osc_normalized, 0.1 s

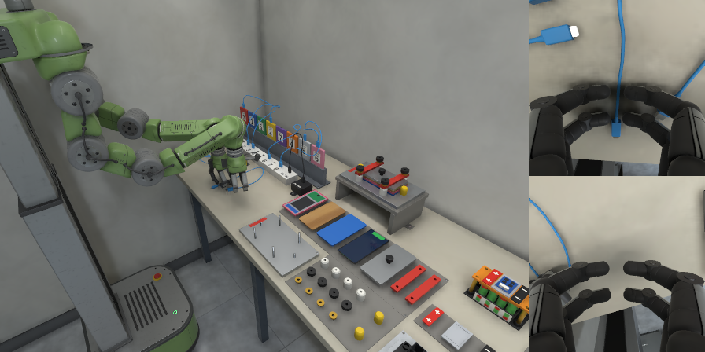R 489 -239 861, 0 0 -100, -35 -94 0, 15, tips 19 -15 130, 18 15 131, -18 15 130, -18 -15 130. L 491 -87 799, 0 0 -100, 9 -100 0, 14, tips 18 15 130, 18 -15 131, -18 -15 130, -18 15 130. Base. Camera 34 -1151 1557, 45 71 -54, 83 -56 -5

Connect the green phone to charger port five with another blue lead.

[0.000, 0.000, 0.000, 0.000, 0.000, 0.000, 0.76, 0.000, 0.000, 0.000, 0.000, 0.000, 0.000, 0.000, 0.000, 0.000, 0.000, 0.000, 0.000, 0.000, 0.000, 0.000, 0.000, 0.000, 0.000, 0.92, 0.000, -0.015, 0.000, 0.000, 0.016, 0.000, 0.000, 0.015, 0.000, 0.000, -0.015, 0.000, 0.000, 0.000, 0.000]
